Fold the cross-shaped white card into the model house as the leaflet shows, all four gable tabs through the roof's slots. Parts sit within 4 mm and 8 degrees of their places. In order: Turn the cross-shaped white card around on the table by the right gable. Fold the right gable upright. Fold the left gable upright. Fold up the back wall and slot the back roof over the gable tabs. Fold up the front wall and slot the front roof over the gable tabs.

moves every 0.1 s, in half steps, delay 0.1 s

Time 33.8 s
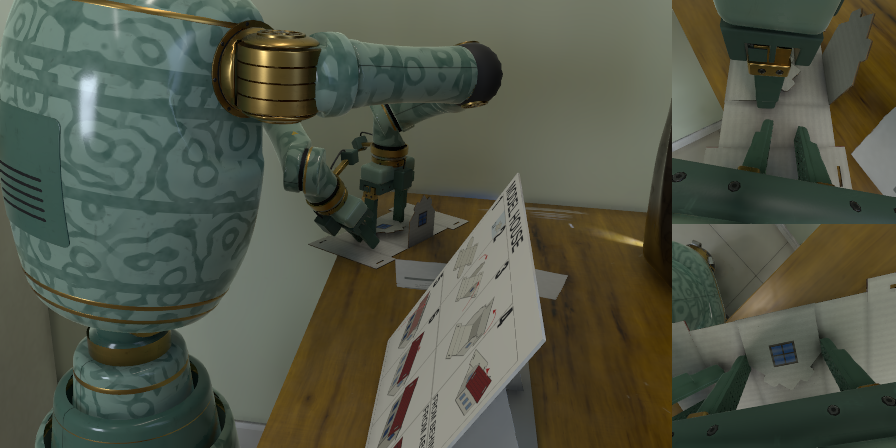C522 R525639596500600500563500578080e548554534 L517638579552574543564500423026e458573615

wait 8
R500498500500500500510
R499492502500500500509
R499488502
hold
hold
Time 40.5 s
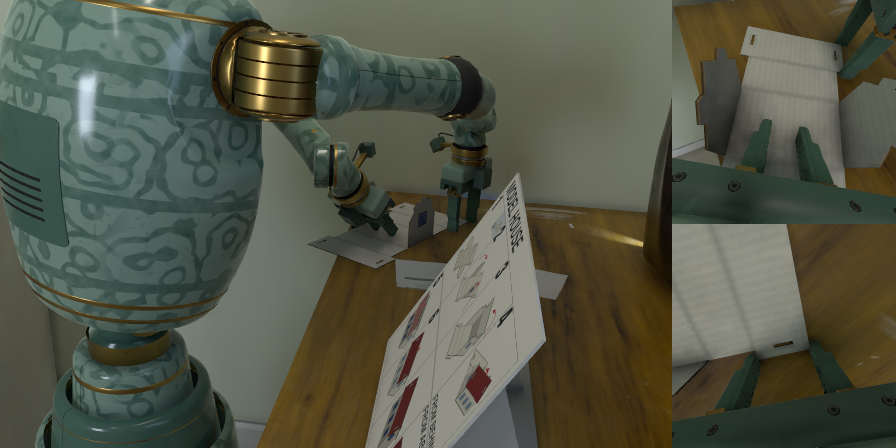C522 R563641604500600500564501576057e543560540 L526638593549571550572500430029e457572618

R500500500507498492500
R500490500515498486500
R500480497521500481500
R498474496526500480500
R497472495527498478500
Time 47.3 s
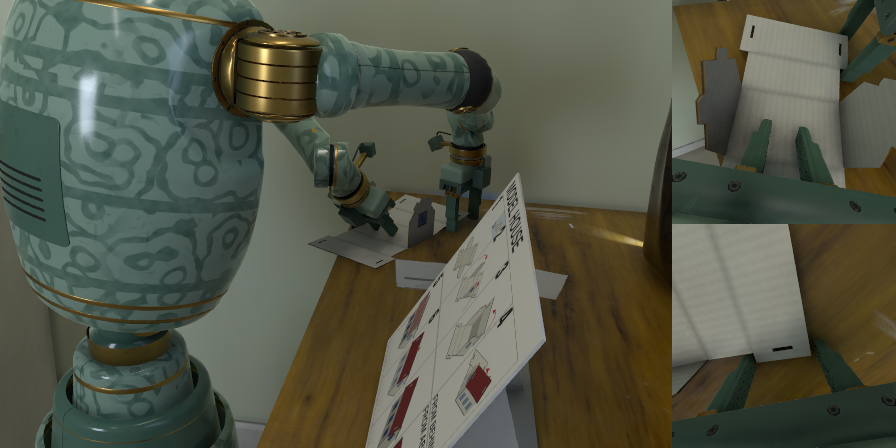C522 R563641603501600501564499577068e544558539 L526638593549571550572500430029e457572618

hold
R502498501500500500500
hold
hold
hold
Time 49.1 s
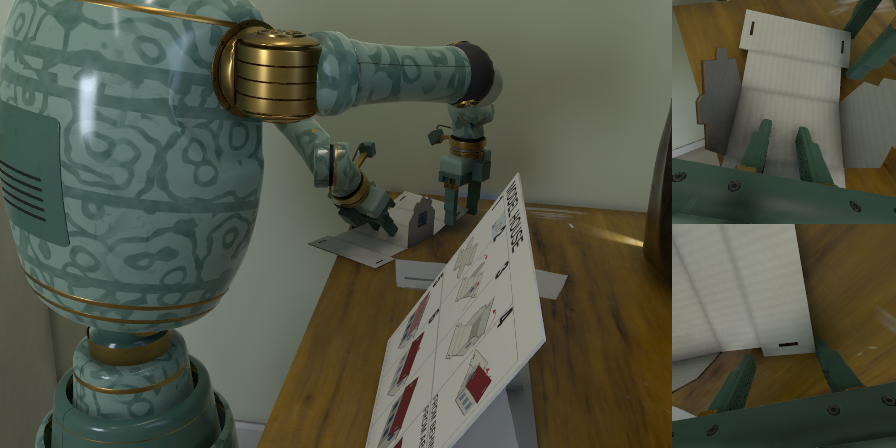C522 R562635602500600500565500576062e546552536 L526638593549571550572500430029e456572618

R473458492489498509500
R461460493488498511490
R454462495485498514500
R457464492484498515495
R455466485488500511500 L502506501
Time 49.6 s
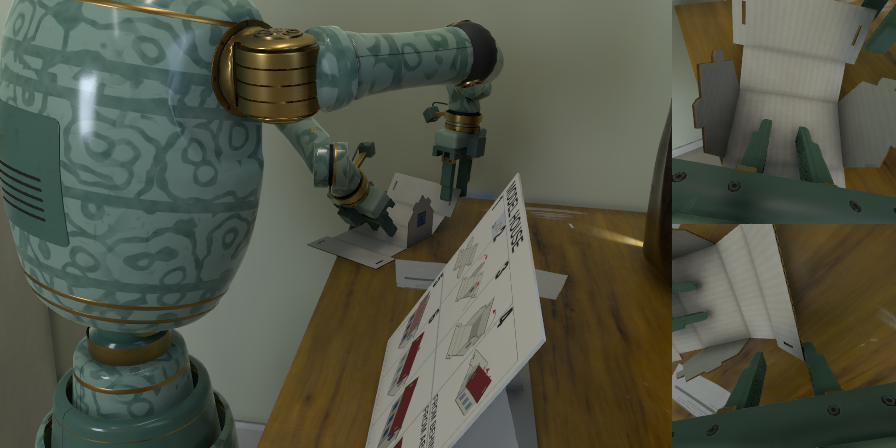C522 R554623600492599490564513576039e545545538 L526638593549572550572500430029e456572618

R455470479
R453476472 L502508501
R454482468
R459490465
R466496466
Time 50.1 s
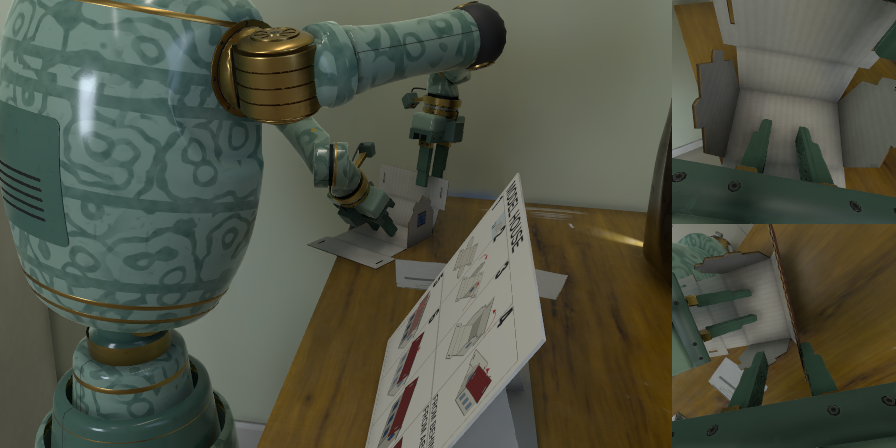C522 R542617593490599487564517575039e549539531 L526638593549572550572500430029e456572618

R474500472
R480502477
R488506484
R491508489
R494512492
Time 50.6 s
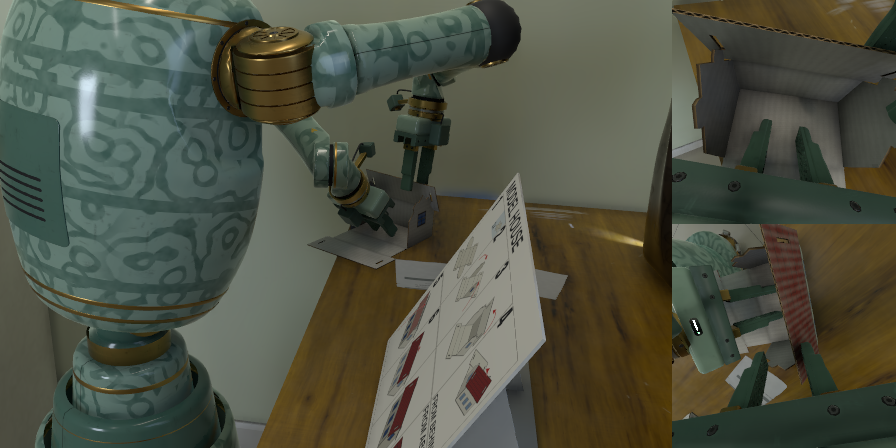C522 R536617586489599487564517575039e552538527 L526638593549572550572500430029e456572618

R497516495
R500520497
R500522500
R500516500
hold
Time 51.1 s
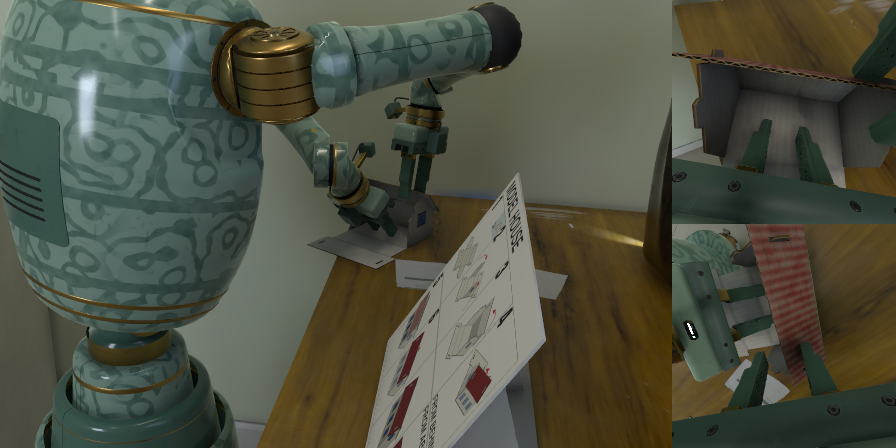C522 R536621586489599487564517575039e552540527 L526638593549572550572500430029e457572618

hold
hold
R500502497 L497494500497500503497
R500494497500498500505 L493478499493500505491
R505484494503500497500 L490452496490500505500
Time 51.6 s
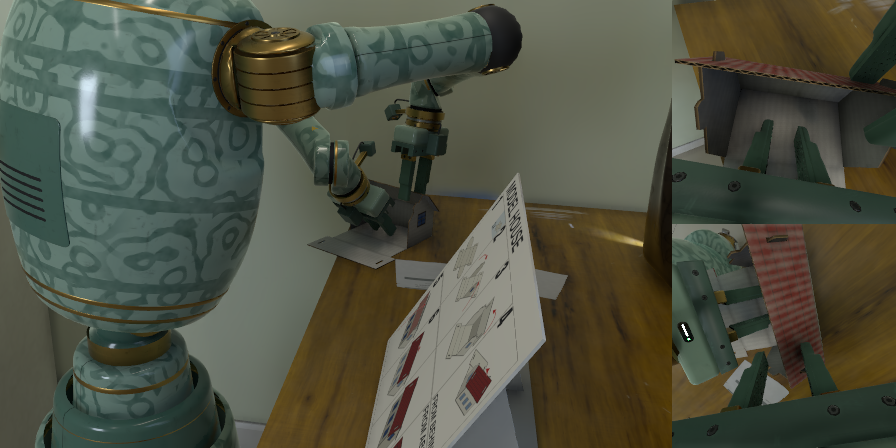C522 R536621585489599487563517575042e552540526 L525636593547574548572500430020e456571619

R512472492507500495510 L485438493485502505494
R520470489508500494500 L485442495478506504500
R530474484509500492507 L490452499470508504495
R534482476511500491500 L493456502467508501500
R530490468511500491506 L492458501466508500500
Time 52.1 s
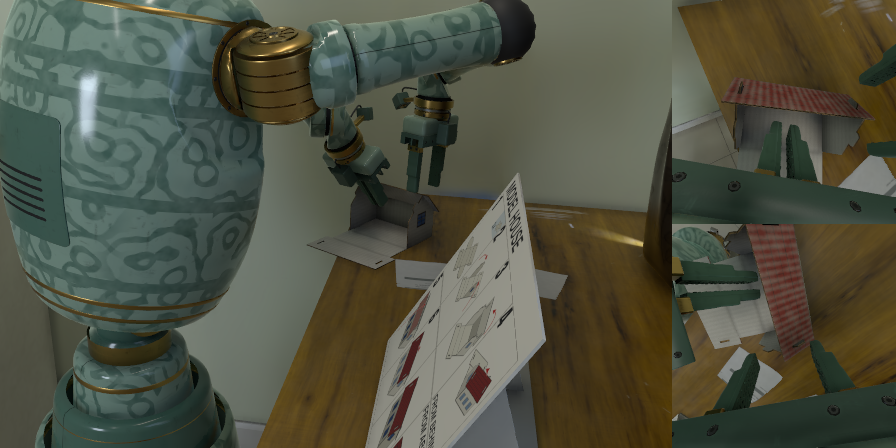C522 R542614582496600495564506576059e555535517 L522621592547584528568486428008e449563630

R520498459508500494500e512488450 L492460501466508500500e458484543
R509506453504500495504 L493462502466508500492
R498510448503500497500 L498468506466508500500
R486516446501500498503 L501478508466506500500
R478520452 L508488512465504501500
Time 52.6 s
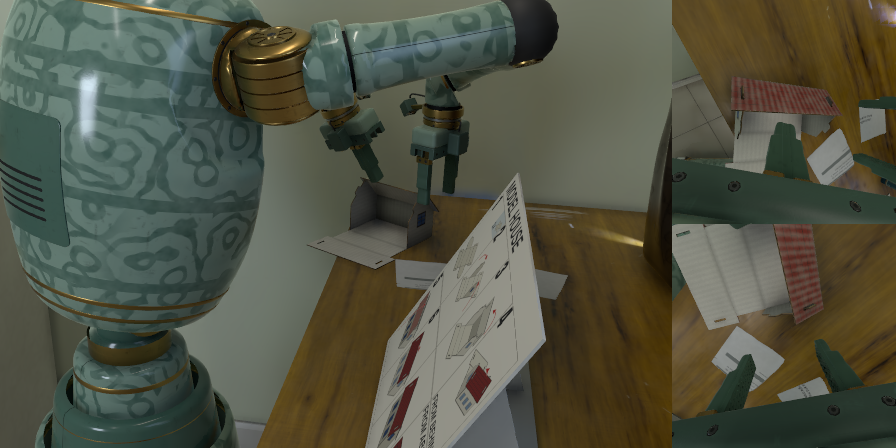C522 R544616569500600500564500576072e558534503 L521612594549587497563463432000e437562640

R474526459 L512496516465504501500
R469534468 L513500519466504500500
R463538476 L514500520466502500500
R459542480 L514500520465502501500
R459544483 L514500517465502501500
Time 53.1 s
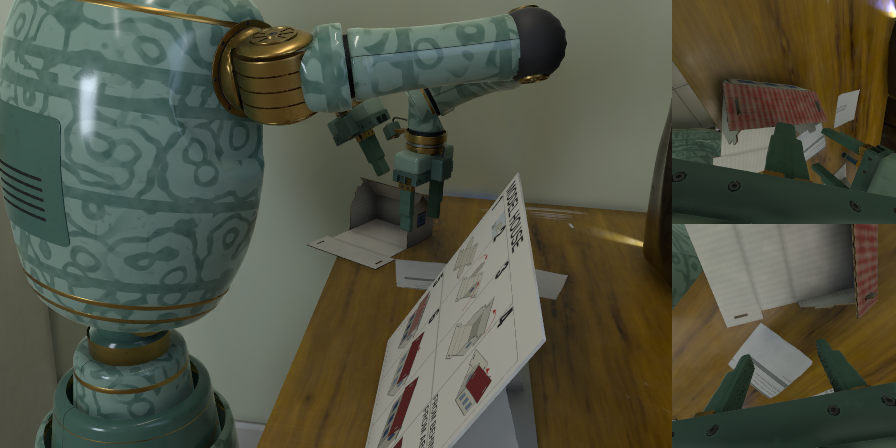C522 R535626560500600500564500577072e559539501 L525612599548581467561442446000e431568642

R459544486 L514504517466502502500
R460542489 L515508516466500502500
R465536488 L515518513467498501500
R472528489 L513524509469498502500
R480518493 L510522506478498504500
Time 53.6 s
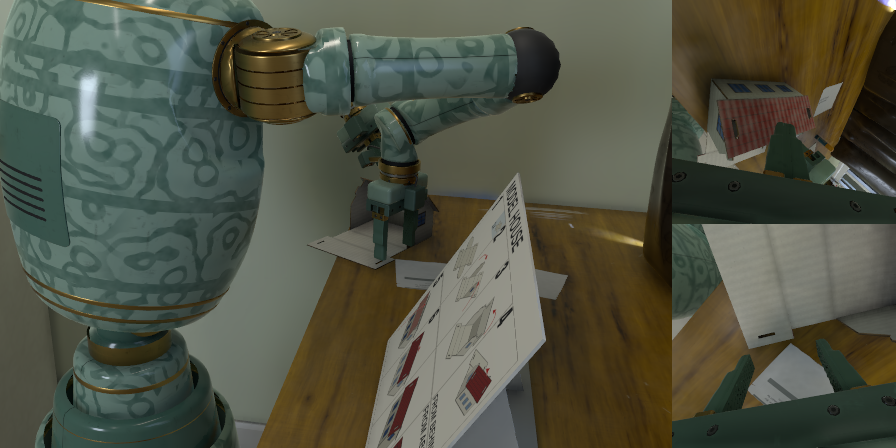C522 R526636557500600500564500576072e559545505 L529615603546568443562429466000e431577639

R485512495 L507514504487498502500
L503506500494498500500
hold
L500500500500500500500
hold
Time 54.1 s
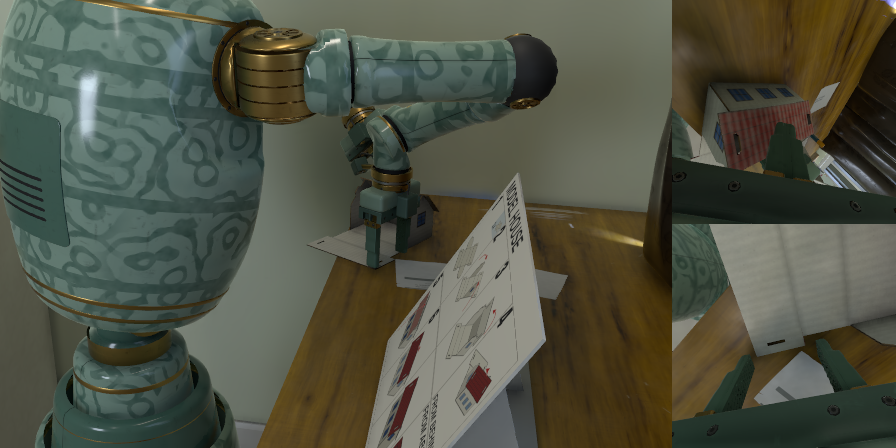C522 R524638557500600500564500577072e559547505 L530617603546565439563428472000e432579637

hold
R498502499 L498500499
R498508496 L493508496500498500500
R495514493500498500500 L491518495
R497514495 L494520495500498500500
R498512499 L498518499
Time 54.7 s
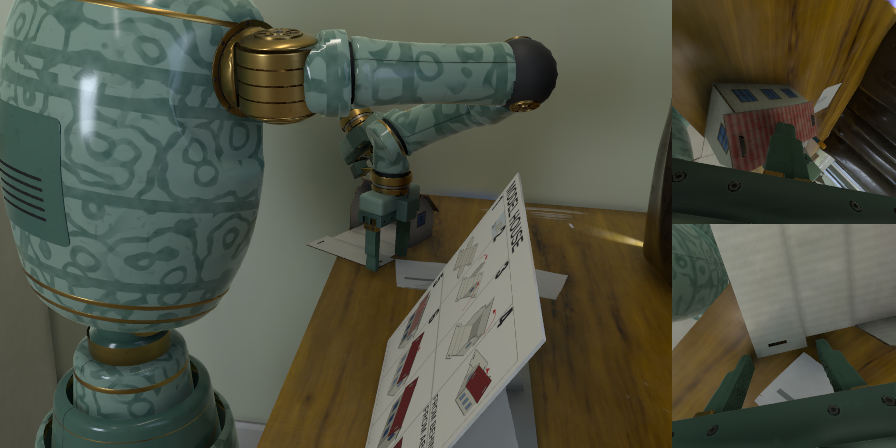C522 R523640556500600500564500577072e559548505 L529620603546565439564428472000e431581637

R500510500 L498516499
R500510500 L498512499
R500508500
R500506500502500501480 L500508500
hold
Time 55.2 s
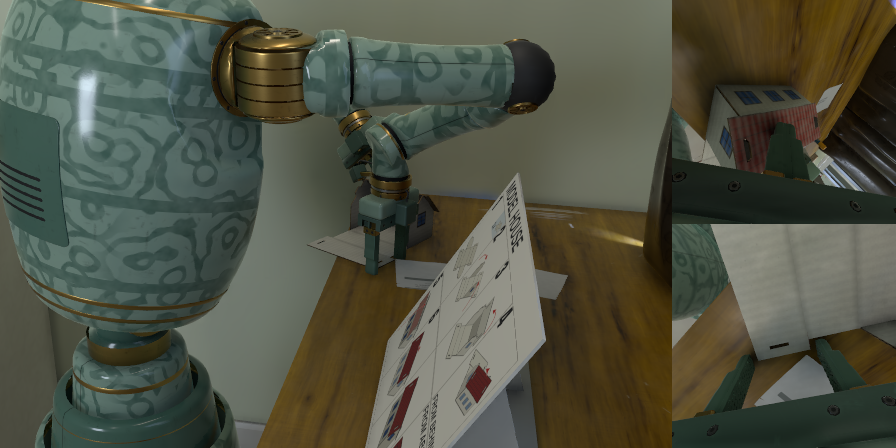C522 R523641556500600499564501577071e559549506 L529620603547564439563427473000e431582637

hold
L498506499
R500504500
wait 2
R501496498493500505500
R501488498487500512500 L498508499
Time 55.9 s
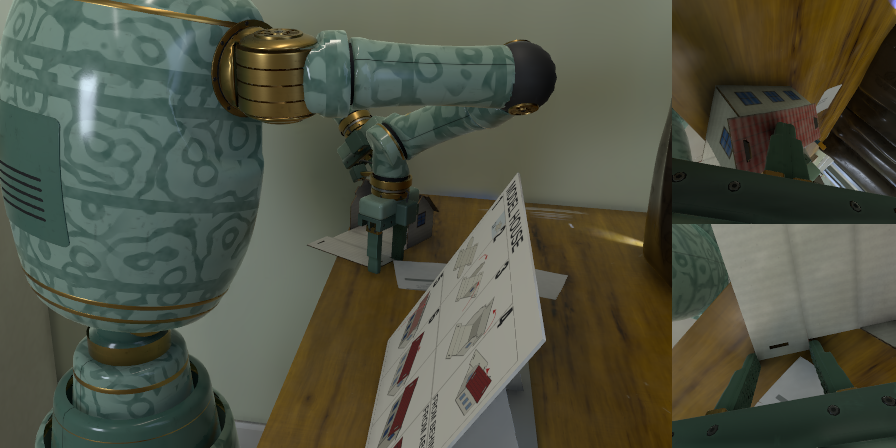C522 R523641556499600499564501577057e559548506 L529620603547564439564428473000e431582637

R502480501480500517500
R503474503476500519500
R503472505473500522500
R505474507473502522500
R506476508473502522500
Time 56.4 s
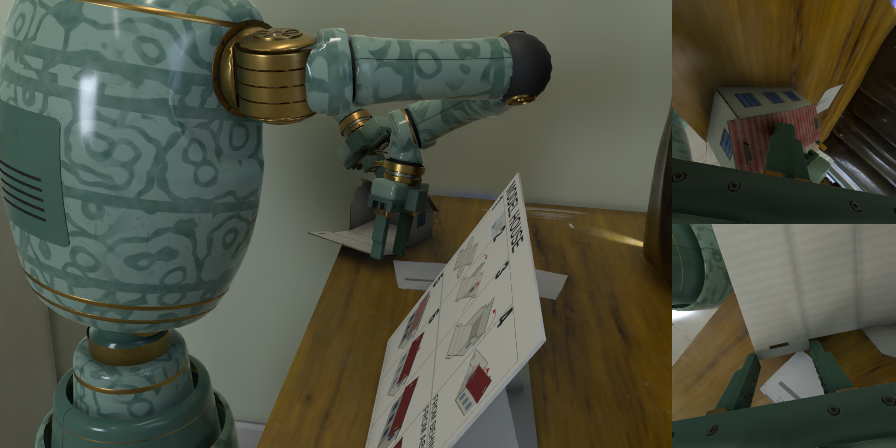C522 R524635556481595477560530574057e558546512 L529621603547564439564428473000e431582637

R506478508476502519500
R503486508485502511500 L498508499
R500496503497500500500
R498508499512500489500
R497518495524500481500
